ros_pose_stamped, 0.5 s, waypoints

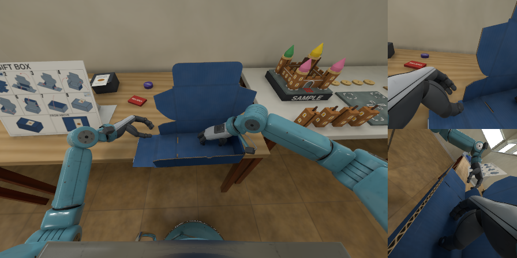R 469 -77 818, 18 -1 -98, 14 99 1, 56, tips 15 11 124, 21 82 125, 4 82 125. L 511 190 851, 5 -77 -64, -100 -7 -1, 33, tips 15 -23 124, 21 -71 125, 4 -71 125. Base. Head 0 52. Camera 164 0 1300, 62 0 -78, 0 -100 0
right_pose: {position: {x: 0.4692, y: -0.0766, z: 0.8181}, orientation: {x: 0.069, y: 0.993, z: 0.001, w: 0.092}}
right_gripper: {position: 0.0557}
right_thumb: {thumb_x: 0.0149, thumb_y: 0.0112, thumb_z: 0.1245}
right_index: {index_x: 0.0212, index_y: 0.0820, index_z: 0.1252}
right_middle: {middle_x: 0.0040, middle_y: 0.0818, middle_z: 0.1251}
left_pose: {position: {x: 0.5113, y: 0.1899, z: 0.8509}, orientation: {x: 0.660, y: -0.620, z: 0.312, w: 0.287}}
left_gripper: {position: 0.0335}
left_thumb: {thumb_x: 0.0153, thumb_y: -0.0228, thumb_z: 0.1240}
left_index: {index_x: 0.0209, index_y: -0.0712, index_z: 0.1251}
left_middle: {middle_x: 0.0040, middle_y: -0.0714, middle_z: 0.1249}
base: {forward: 0.0000, left: 0.0000, turn_left: 0.000}
head: {pan: 0.001, tilt: 0.901}

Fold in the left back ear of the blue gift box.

right_pose: {position: {x: 0.4692, y: -0.0774, z: 0.8029}, orientation: {x: 0.069, y: 0.994, z: 0.001, w: 0.088}}
right_gripper: {position: 0.0390}
right_thumb: {thumb_x: 0.0180, thumb_y: 0.0223, thumb_z: 0.1235}
right_index: {index_x: 0.0219, index_y: 0.0854, index_z: 0.1261}
right_middle: {middle_x: 0.0040, middle_y: 0.0819, middle_z: 0.1249}
left_pose: {position: {x: 0.5036, y: 0.1316, z: 0.8447}, orientation: {x: 0.651, y: -0.605, z: 0.337, w: 0.312}}
left_gripper: {position: 0.0341}
left_thumb: {thumb_x: 0.0153, thumb_y: -0.0221, thumb_z: 0.1240}
left_index: {index_x: 0.0209, index_y: -0.0718, index_z: 0.1250}
left_middle: {middle_x: 0.0040, middle_y: -0.0721, middle_z: 0.1255}
base: {forward: -0.0001, left: 0.0001, turn_left: 0.000}
